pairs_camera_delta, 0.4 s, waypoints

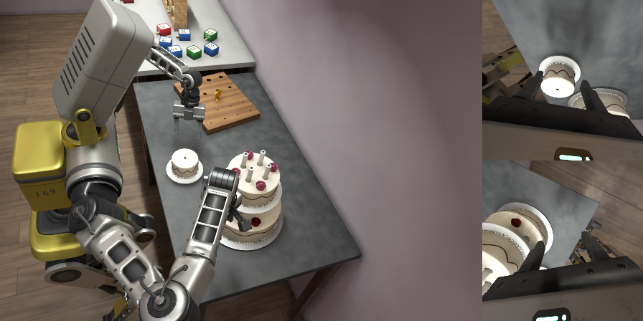R -56 181 938, -8 64 77, -59 59 -55, 72. L -198 -97 1311, -13 86 49, 99 9 10, 72. Base. Camera 1062, 14 -65 -74

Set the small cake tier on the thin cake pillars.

R: position x=-51 y=-70 z=+86 rotation rx=+4.6 ry=+12.0 rz=+22.8 | L: position x=+0 y=+1 z=+0 | base forward=+0 left=+0 turn_left=+0.0
